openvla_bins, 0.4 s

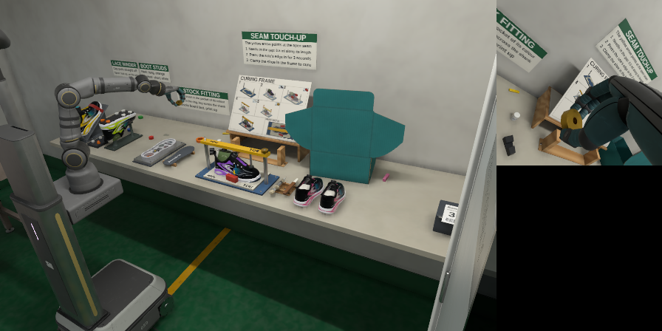R -339 -311 1830, 35 68 65, 69 -66 31, 24, tips 13 19 104, 18 55 105, 4 55 105. Base. Camera 922, -7 -87 -48

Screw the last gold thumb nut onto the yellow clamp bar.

128 128 128 128 128 128 30 128 128 128 128 128 128 128 128 128 101 50 127
